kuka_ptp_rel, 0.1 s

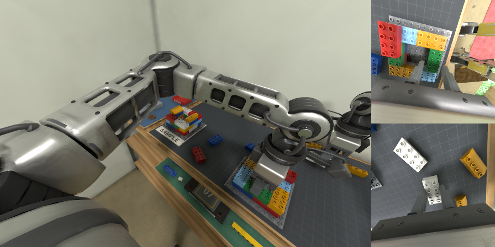R joints 99 20 -114 49 -70 80 -49, 599 -196 56, 0 0 -100, 97 -25 0, 30. L joints 100 12 -98 102 -81 82 -13, 366 -23 80, 0 0 -100, -98 20 0, 43. Torso joints 318. Base. Camera 113 48 407, 67 44 -59, 55 -84 0

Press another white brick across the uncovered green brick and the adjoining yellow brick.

R: PTP_REL {A1 2.40, A2 2.13, A3 -0.01, A4 7.43, A5 -0.32, A6 -0.30, A7 4.85}
R: GRIP(0.0)
L: PTP_REL {A1 -0.53, A2 4.69, A3 0.35, A4 2.30, A5 -0.17, A6 -0.46, A7 -4.94}
